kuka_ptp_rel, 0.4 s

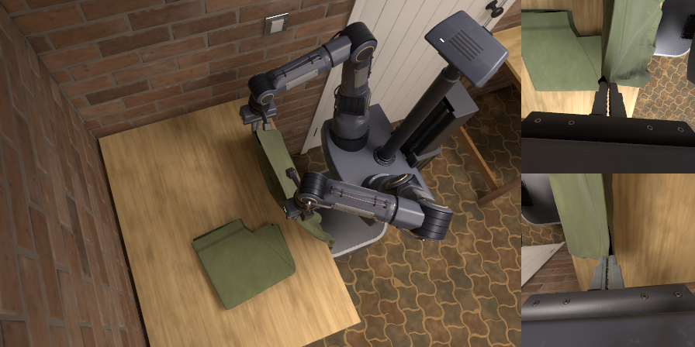R joints -51 24 -50 87 -3 76 -86, 460 -195 253, 4 -1 -100, 100 -1 4, 2. L joints 12 24 46 84 -36 89 -54, 459 150 273, 4 0 -100, -100 0 -4, 3. Torso joints 524. Base. Camera 762 417 1448, -20 -34 -92, -93 37 6

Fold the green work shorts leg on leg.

R: PTP_REL {A1 11.14, A2 11.38, A3 2.98, A4 -7.79, A5 7.61, A6 -2.65, A7 -6.70}
R: GRIP(0.0)
L: PTP_REL {A1 -2.94, A2 11.08, A3 -3.69, A4 -7.90, A5 -5.51, A6 -1.14, A7 -1.08}
L: GRIP(0.3)
